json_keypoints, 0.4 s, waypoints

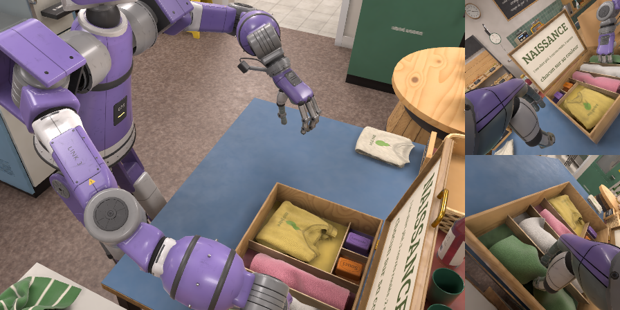R 575 -244 843, 15 -22 -96, -16 96 -24, 13, tips 16 30 125, 21 60 126, 4 56 124, -13 57 122. L 448 190 1048, 13 -4 -99, -94 30 -14, 52, tips 15 -13 125, 21 -80 125, 4 -81 125, -12 -81 122. Base. Camera 690 -645 1699, -34 67 -66, 89 45 0
{"right": {"points": [557.8, -217.7, 959.0, 578.0, -259.8, 847.2, 572.9, -228.3, 839.3], "thumb": [15.8, 30.2, 125.2], "index": [21.2, 60.2, 125.9], "middle": [3.8, 56.0, 124.5], "ring": [-12.6, 56.7, 121.6]}, "left": {"points": [431.6, 195.5, 1166.6, 413.6, 201.2, 1042.7, 481.7, 179.1, 1052.9], "thumb": [14.7, -13.1, 124.5], "index": [21.1, -80.1, 125.5], "middle": [4.0, -80.8, 125.3], "ring": [-12.3, -81.2, 121.9]}, "base": [0.0, 0.0, 0.000]}

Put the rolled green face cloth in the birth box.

{"right": {"points": [557.5, -216.9, 957.3, 578.2, -261.1, 846.1, 572.4, -226.1, 837.1], "thumb": [14.8, 32.3, 124.3], "index": [21.2, 62.2, 125.4], "middle": [3.9, 65.8, 125.6], "ring": [-12.6, 62.3, 121.6]}, "left": {"points": [432.2, 195.7, 1166.7, 414.2, 201.4, 1042.8, 482.2, 179.4, 1052.9], "thumb": [14.7, -12.6, 124.5], "index": [21.1, -79.9, 125.5], "middle": [3.9, -80.7, 125.3], "ring": [-12.3, -81.1, 121.8]}}
